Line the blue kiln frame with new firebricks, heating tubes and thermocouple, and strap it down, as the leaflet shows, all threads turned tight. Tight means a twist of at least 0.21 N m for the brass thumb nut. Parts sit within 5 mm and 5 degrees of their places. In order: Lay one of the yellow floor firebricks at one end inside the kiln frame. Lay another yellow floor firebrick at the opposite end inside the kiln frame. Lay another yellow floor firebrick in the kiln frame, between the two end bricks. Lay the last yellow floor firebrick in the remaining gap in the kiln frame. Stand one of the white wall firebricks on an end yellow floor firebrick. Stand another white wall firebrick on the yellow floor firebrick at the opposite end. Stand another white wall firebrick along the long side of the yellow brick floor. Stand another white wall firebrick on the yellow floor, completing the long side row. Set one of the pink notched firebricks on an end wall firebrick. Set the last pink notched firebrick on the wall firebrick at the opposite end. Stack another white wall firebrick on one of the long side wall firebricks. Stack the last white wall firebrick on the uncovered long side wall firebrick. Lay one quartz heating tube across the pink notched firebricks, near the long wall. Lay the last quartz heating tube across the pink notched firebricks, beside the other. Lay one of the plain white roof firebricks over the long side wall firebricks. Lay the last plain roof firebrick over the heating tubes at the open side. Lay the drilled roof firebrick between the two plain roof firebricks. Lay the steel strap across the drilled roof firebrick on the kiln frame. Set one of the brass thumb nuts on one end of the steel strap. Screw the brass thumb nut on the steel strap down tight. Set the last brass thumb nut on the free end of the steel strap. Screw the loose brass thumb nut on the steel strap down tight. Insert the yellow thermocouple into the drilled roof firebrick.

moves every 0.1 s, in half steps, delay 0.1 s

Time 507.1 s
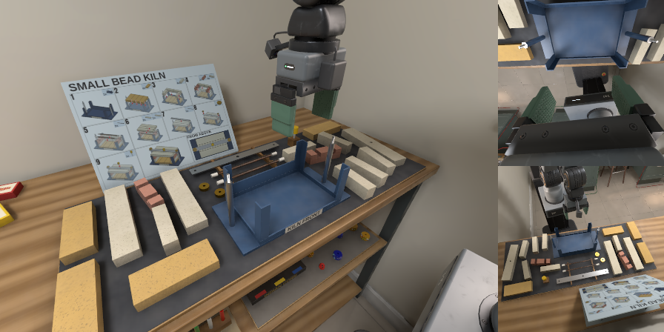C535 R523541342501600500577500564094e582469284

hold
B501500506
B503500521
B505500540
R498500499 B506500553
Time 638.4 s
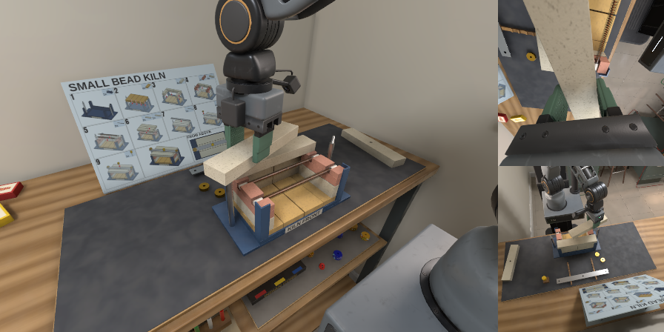C535 R505553339497600498571501430047e572469295

R573530506499536497500
R540544503499520497500
R515548502499510497500
R503544502
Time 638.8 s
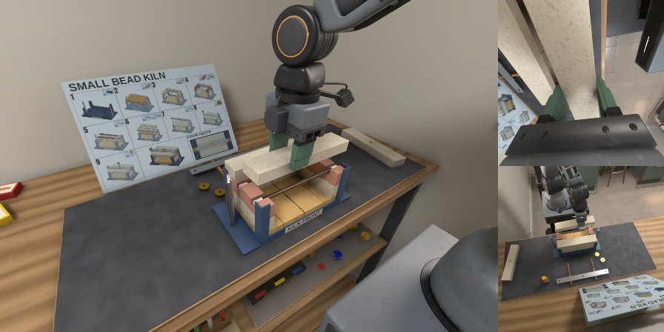C535 R519561340497600498552500415047e575468294

R502526501
hold
R500498500
hold
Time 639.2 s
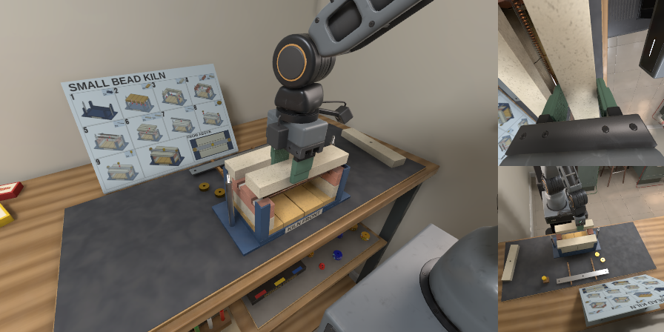C535 R519565340497600498552499414047e574469295

hold
hold
R500508500
R500518500502498501500
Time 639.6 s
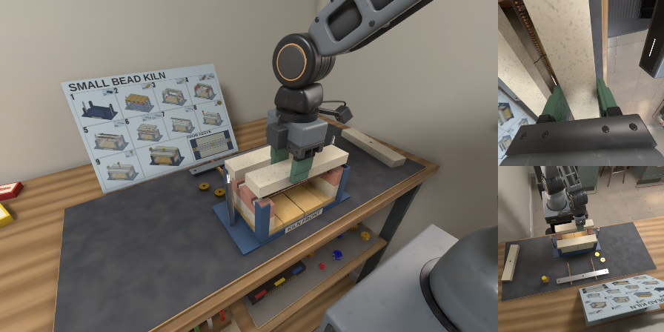C535 R519566340497600498552499414047e573469296

R503518502
R508510502500500500500
R506504501501500498500
R503506499502500497500
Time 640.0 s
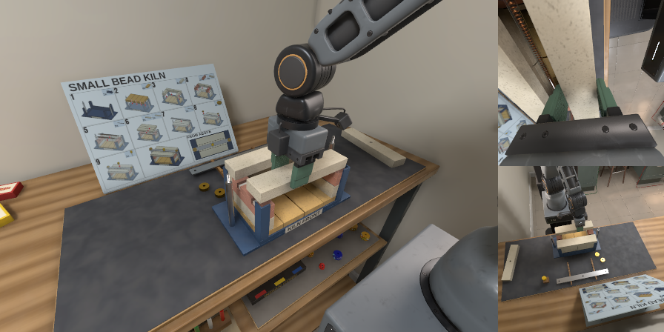C535 R520569340497600498552500415047e573469296

R499506497503500495500
R500506496503500495500
R502504497
R503504495
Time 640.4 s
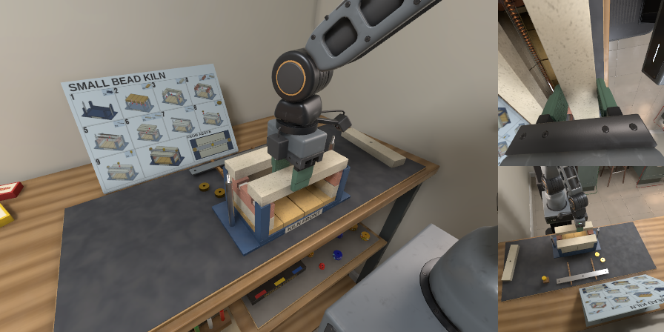C535 R520570340500600500552500415047e572469297

hold
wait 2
R500500500500500500510
hold
hold
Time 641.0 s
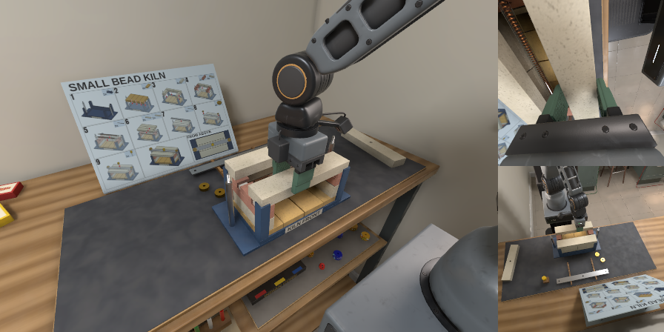C535 R520571339500600500552500414047e572469297

hold
hold
hold
R500490500
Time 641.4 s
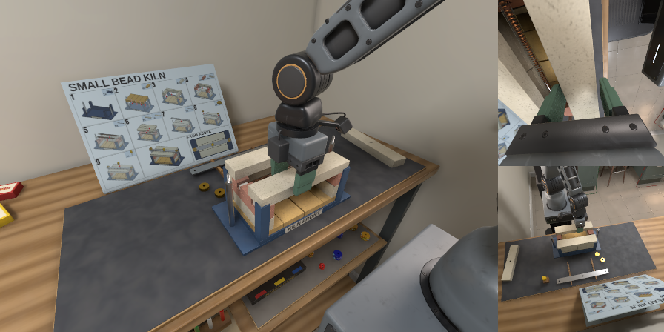C535 R520571339500600500552500415057e572469297

R500474500
R515462511500494500503
R535460532500484500500
R555464553500474500500
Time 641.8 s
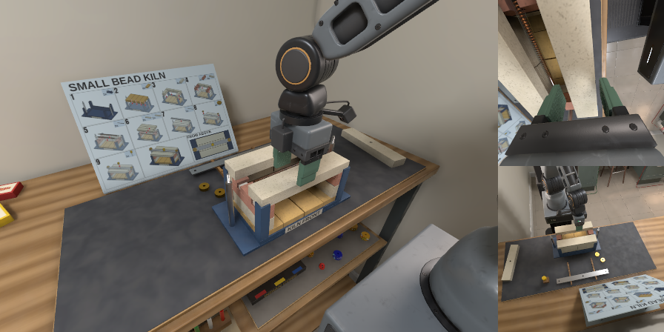C535 R524564342500600500557500418058e576468294

R571472569500466500500
R580480577501462498500
R584488582501460498500
R584494582501460498500
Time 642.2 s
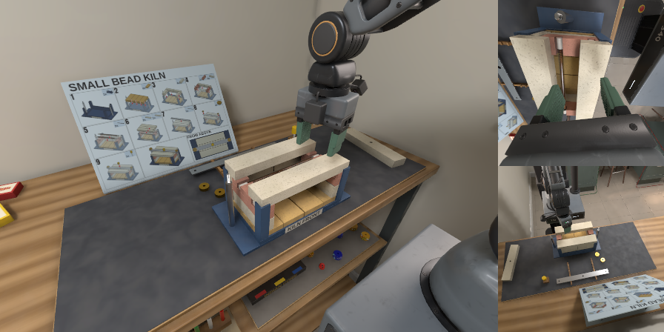C535 R540559358500600500577500436060e578468295

R584498582501460498500
R584500582501460498500
R586504583501458498500
R586510583501458498500
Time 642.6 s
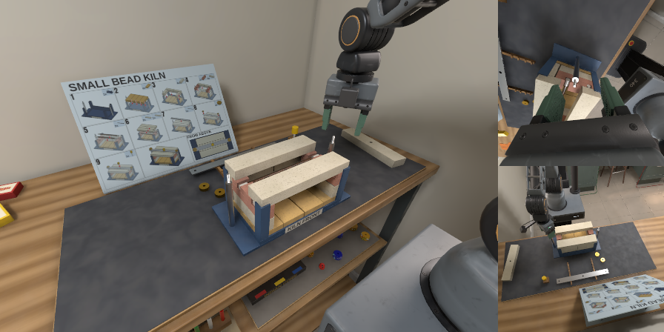C535 R558559376500600500593500462060e578469303

R584514582501460498500
R584516582501460498500
R584520582501460498500
R583526579501460498500
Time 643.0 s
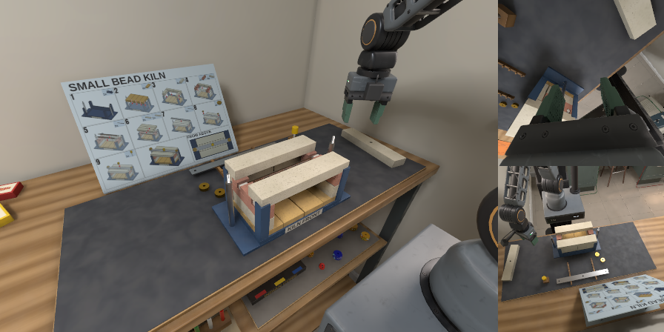C535 R577562393500600500600500492060e581474318

R582532578501460498500
R580542577500462500500
R577552575500464500500
R569564568501468498500
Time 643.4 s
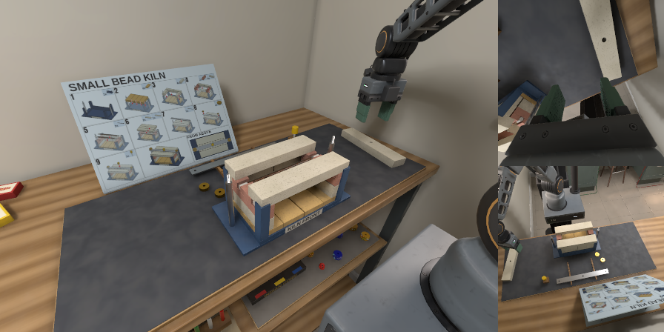C535 R594570409499600499598501520060e587483334

R555576556501472498500
R538576538501480498500
R519562518
R506538506
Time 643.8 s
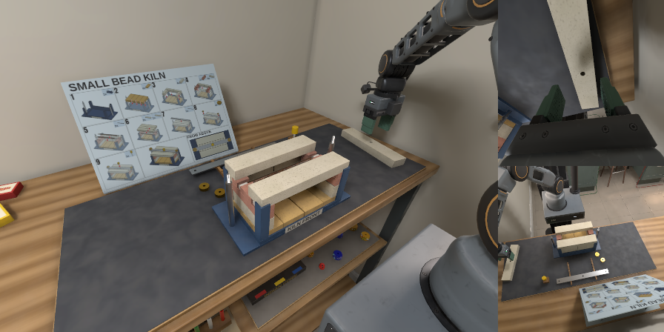C535 R603585418500600499594500534060e591493345

hold
R499504502
hold
hold
R500512500500498500500
